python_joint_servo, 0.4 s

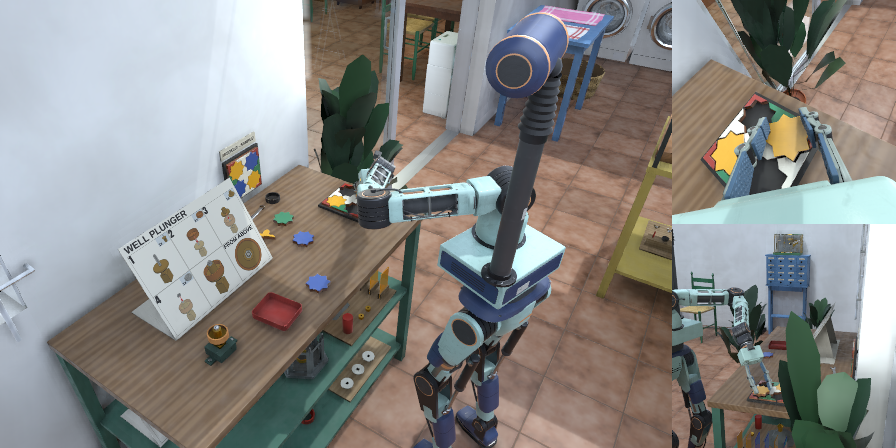R joints -65 92 -74 114 128 38 139, 631 -15 60, 64 -31 -71, -44 -90 -1, 54. Torso joints 442. Base. Camera -627 1073 1153, 64 -48 -61, -60 -80 0
arm.servo_j([-1.135, 1.609, -1.295, 1.998, 2.231, 0.665, 2.421])
arm.gripper.move(0.054)
torso.move(0.442)
base.move(0.000, 0.000, 0.000)

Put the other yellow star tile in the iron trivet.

arm.servo_j([-1.130, 1.626, -1.279, 1.986, 2.257, 0.657, 2.414])
arm.gripper.move(0.044)
